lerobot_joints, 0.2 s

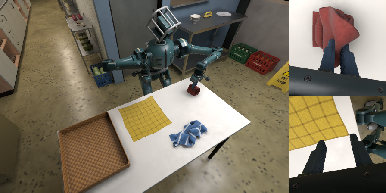R joints 125 67 -103 124 -67 100 -33, 338 -271 961, -2 0 -100, -100 0 2, 42. L joints 96 43 -90 111 96 -89 80, 420 143 872, 1 -7 -100, 21 -98 7, 11. Torso joints 264. Base. Camera 1100 -552 1700, -65 23 -72, 37 93 -4
{"right_j1.pos": 125.0, "right_j2.pos": 67.4, "right_j3.pos": -102.5, "right_j4.pos": 124.0, "right_j5.pos": -67.0, "right_j6.pos": 99.6, "right_j7.pos": -33.0, "right_grip.pos": 39, "left_j1.pos": 95.9, "left_j2.pos": 43.4, "left_j3.pos": -89.7, "left_j4.pos": 111.4, "left_j5.pos": 96.4, "left_j6.pos": -88.7, "left_j7.pos": 80.4, "left_grip.pos": 10, "t1.pos": 264.3, "forward.pos": 0.0, "left.pos": 0.0, "turn_left.pos": 0.0}

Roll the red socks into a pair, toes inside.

{"right_j1.pos": 124.9, "right_j2.pos": 67.5, "right_j3.pos": -102.6, "right_j4.pos": 123.9, "right_j5.pos": -67.1, "right_j6.pos": 99.6, "right_j7.pos": -33.1, "right_grip.pos": 39, "left_j1.pos": 91.9, "left_j2.pos": 52.1, "left_j3.pos": -88.7, "left_j4.pos": 115.0, "left_j5.pos": 95.0, "left_j6.pos": -83.1, "left_j7.pos": 74.6, "left_grip.pos": 5, "t1.pos": 264.3, "forward.pos": 0.0, "left.pos": 0.0, "turn_left.pos": 0.0}
